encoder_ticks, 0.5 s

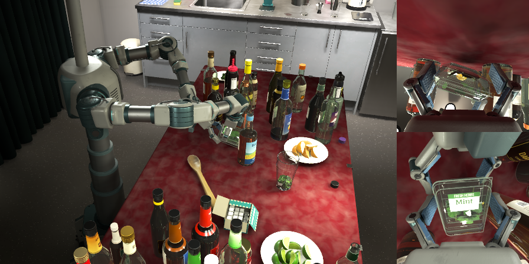R joints 98 24 -112 64 -53 68 -123, 598 -104 963, -10 38 -92, 47 83 29, 91. L joints 102 6 -124 94 41 -41 100, 577 -93 930, 62 -35 -70, 41 91 -9, 94. Torso joints 384. Camera 215 -1507 1963, 14 81 -57, 98 -17 0
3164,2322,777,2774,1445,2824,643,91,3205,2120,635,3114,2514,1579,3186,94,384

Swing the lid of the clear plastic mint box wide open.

3155,2336,791,2781,1455,2805,636,79,3199,2126,640,3114,2514,1591,3190,49,384
